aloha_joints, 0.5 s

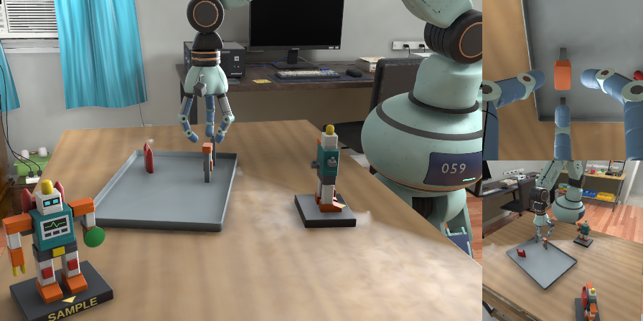R joints 84 46 79 12 54 41, 48 -595 111, 2 1 -100, -67 -74 -2, 43, tips 0 -29 147, 26 15 147, -25 15 147. Torso joints 269. Base. Camera 1053 -667 423, -93 14 -35, 14 99 1
[1.468, 0.811, 1.387, 0.208, 0.943, 0.717, 0.30, 0.000, -0.029, 0.147, 0.026, 0.015, 0.147, -0.025, 0.015, 0.147, 0.269, 0.000, 0.000, 0.000]

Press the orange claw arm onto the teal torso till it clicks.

[1.460, 0.831, 1.414, 0.224, 0.880, 0.715, 0.19, 0.000, -0.019, 0.147, 0.018, 0.010, 0.147, -0.018, 0.010, 0.147, 0.269, 0.000, 0.000, 0.000]
